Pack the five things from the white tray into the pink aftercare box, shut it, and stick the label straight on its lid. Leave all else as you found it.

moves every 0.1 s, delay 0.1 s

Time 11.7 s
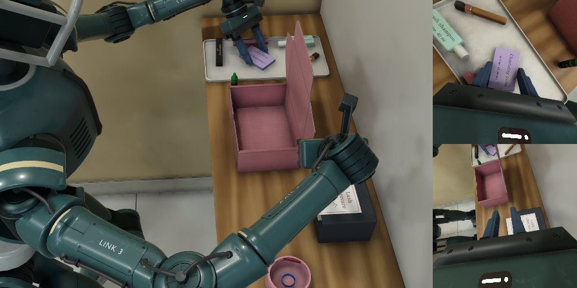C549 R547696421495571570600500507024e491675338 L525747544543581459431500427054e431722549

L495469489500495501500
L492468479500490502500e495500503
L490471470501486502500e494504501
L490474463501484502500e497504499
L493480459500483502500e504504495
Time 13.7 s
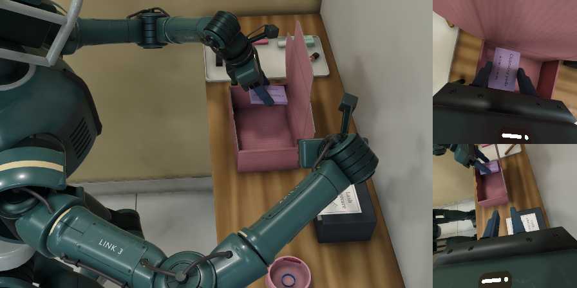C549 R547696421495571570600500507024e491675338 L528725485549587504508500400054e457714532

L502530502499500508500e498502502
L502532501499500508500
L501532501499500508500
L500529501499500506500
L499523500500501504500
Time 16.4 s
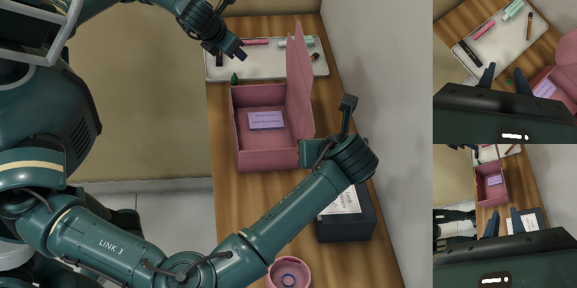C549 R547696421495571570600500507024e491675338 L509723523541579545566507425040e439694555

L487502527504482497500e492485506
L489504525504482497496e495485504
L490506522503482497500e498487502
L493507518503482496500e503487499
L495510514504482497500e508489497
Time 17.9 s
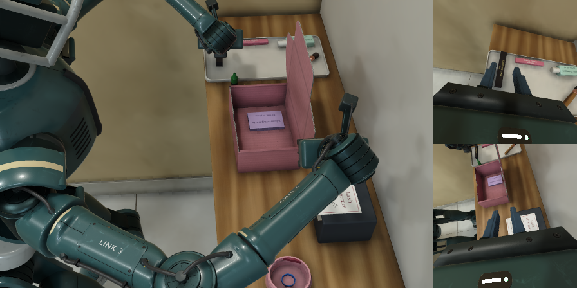C549 R547696421495571570600500507024e491675338 L500734546501564577600500499036e445679553

L499510506e497499502
L497519512500500500497e498498501
L497521513
L498520511500499500497
L499518507
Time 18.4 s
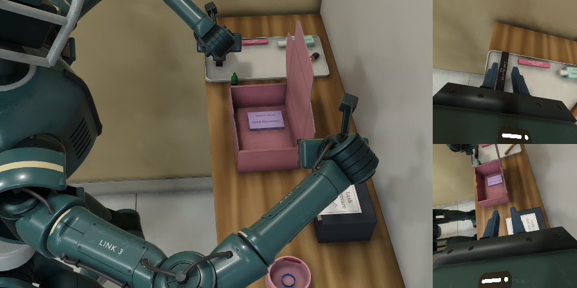C549 R547696421495571570600500507024e491675338 L499739549501564577600500499030e444679553

L500514504
L500507502
L500503500
hold
L500500499500501500497
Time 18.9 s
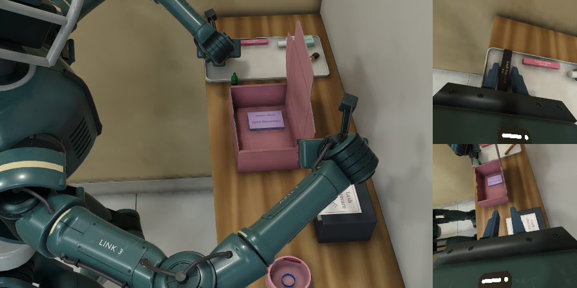C549 R547696421495571570600500507024e491675338 L499746552500564577600500500027e444682553

hold
L500499500500500500497
hold
L501500500500500500497
hold
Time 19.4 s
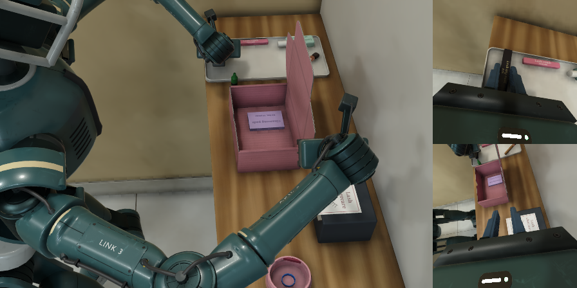C549 R547696421495571570600500507024e491675338 L499746552501564577600500499021e444682553

L500500500500500500497
hold
hold
hold
L500488500
L500475498499502500500
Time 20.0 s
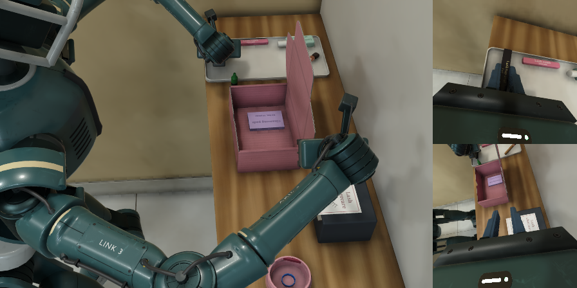C549 R547696421495571570600500507024e491675338 L499746552501564577600500499017e444682553

L501468492498507501500
L503467486498512502500
L504469481498516503500
L504472479497518503500e492482502
L505476478497518503500
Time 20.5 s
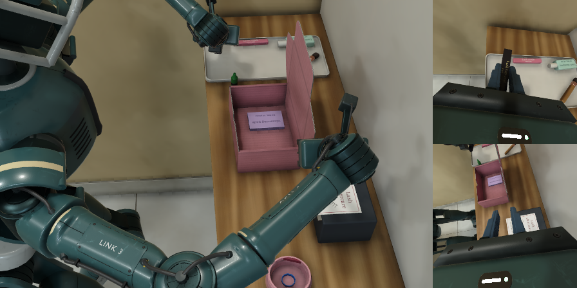C549 R547696421495571570600500507024e491675338 L500732548509566574599502486017e440675555

L506478477497518503500
L508482475497518504500
L509486473496518504500
L511490471496518503500
L511494470497518503500
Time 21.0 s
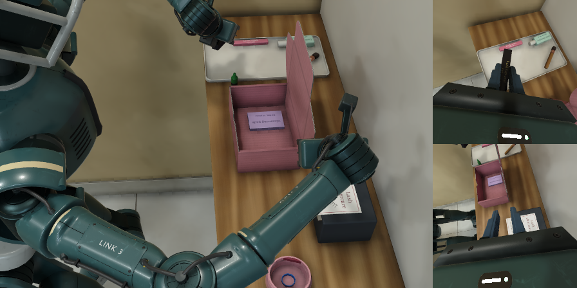C549 R547696421495571570600500507024e491675338 L504720533530573562587506451017e438669555

L512497468497519503500
L513500468496518503500
L514502467496518503500e510495492
L515503467497518503500
L515504466497518503500
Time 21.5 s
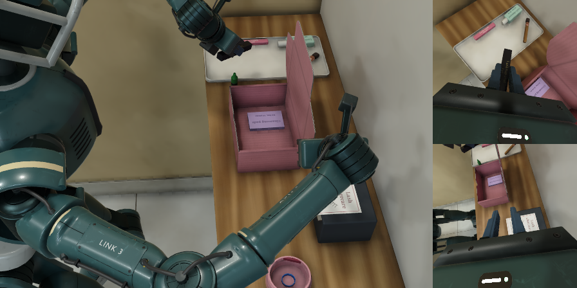C549 R547696421495571570600500507024e491675338 L510719516544578544565507424017e442667552

L514506466496518503500
L514506466496518503500
L514506465496518502500
L514506465497519502500
L514505465497519503500e512501490
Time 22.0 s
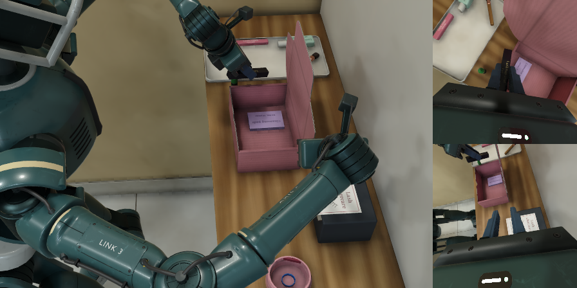C549 R547696421495571570600500507024e491675338 L518722498550583523535504407017e449668548

L513505466496517503500e513501488
L512505469497515503500
L507503482498509501500
L502500494499503500500
hold
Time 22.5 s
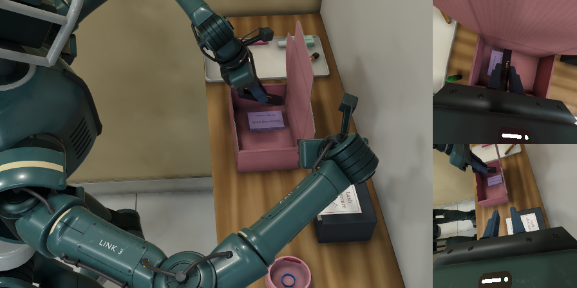C549 R547696421495571570600500507024e491675338 L525724482550587504508500400017e455669542

hold
L503513501500500502500
L506526502500500505500
L507533502499500507500
L506532502499500506500
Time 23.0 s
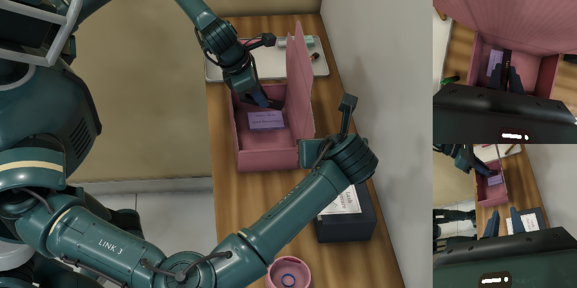C549 R547696421495571570600500507024e491675338 L526730482547588504507500400017e457672541

L502528501500500504500
L498521500500500502500
L496516500
L495514501500500500508
L497510501
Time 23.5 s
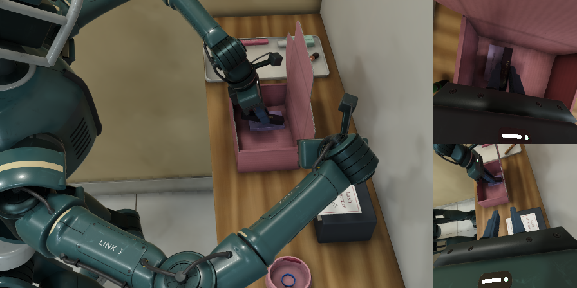C549 R547696421495571570600500507024e491675338 L526743482541591503507500400018e459678540

L499503500
hold
hold
hold
L500485500500500497500e498489501
L500468500501500494500
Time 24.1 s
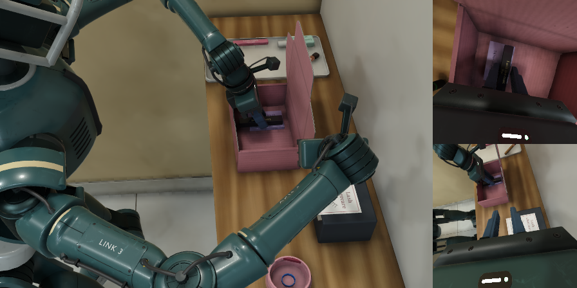C549 R547696421495571570600500507024e491675338 L525745483541591503507500400026e459679540

L499458504501500492500
L498459512501500492500
L497473530502500494500
L495487547503500496500
L494497555503500497500e464503529
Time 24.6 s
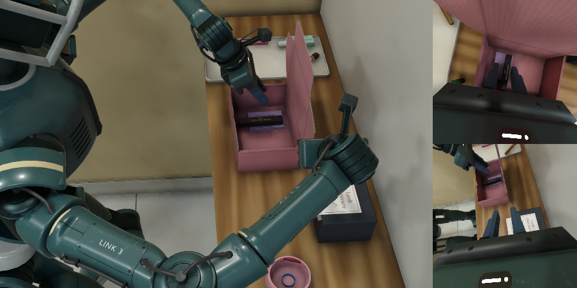C549 R547696421495571570600500507024e491675338 L525727489552585505507501400026e451671546

L494500557503500497500e461502527
L494501556503500497500
L493500556504500497503
L493500556504500497500
L493501555503500498500
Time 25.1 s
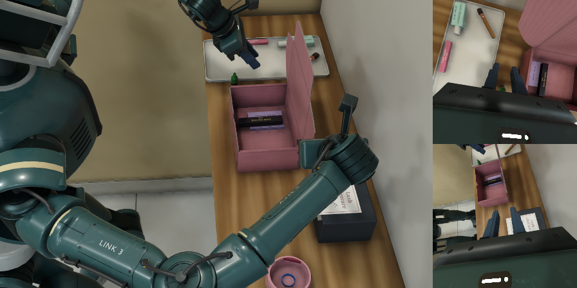C549 R547696421495571570600500507024e491675338 L521726519557582509507506400029e431674560

L494501556504500497500e467505511
L494502555504500497500
L495506554505500496500
L495511551506500495500
L497515542507500494500
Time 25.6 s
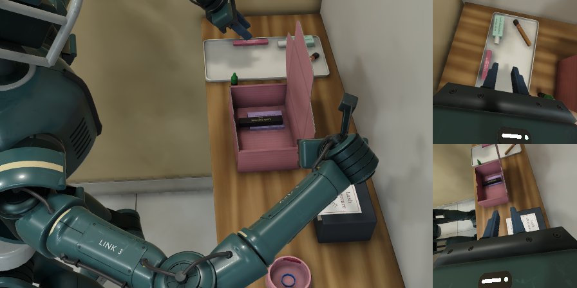C549 R547696421495571570600500507024e491675338 L518727545561578514507512401029e413678566

L499516530507500495500
L500511515504500497500
hold
hold
L500499500
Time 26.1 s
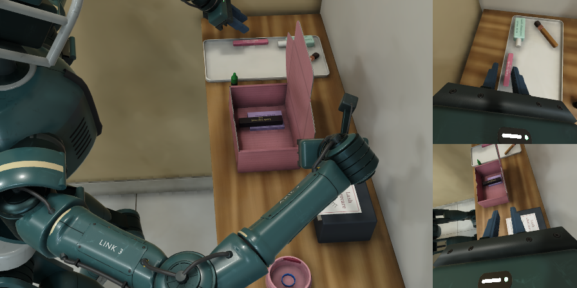C549 R547696421495571570600500507024e491675338 L517734561567572520508521402029e407682567

hold
L501501500500500500497
L506510498
L511520497500500500497
L513523498500500500497
L511521499500500500497
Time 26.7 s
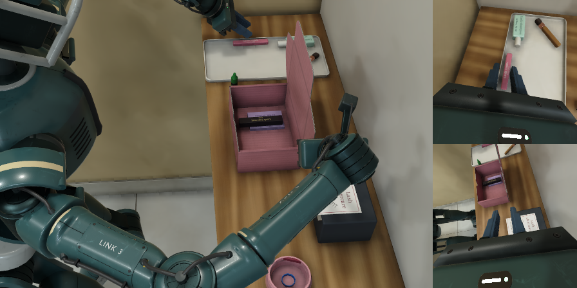C549 R547696421495571570600500507024e491675338 L520739561567572520508521402023e410682566

L506517500e511502499
L503514500e507501500
L502508500e504501500
Le501501500
hold
